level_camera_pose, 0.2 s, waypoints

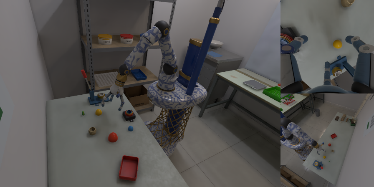R -123 647 797, -29 94 -20, -91 -20 37, 109, tips 0 -64 147, 53 31 147, -53 31 147. Base. Camera 1527, 6 56 83, 99 -11 0
R469662449471594480409480537109t500500500i500500500m500500500 B500500500

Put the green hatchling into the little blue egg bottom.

R455662449463590478414476546091t500507500i490495500m510494500
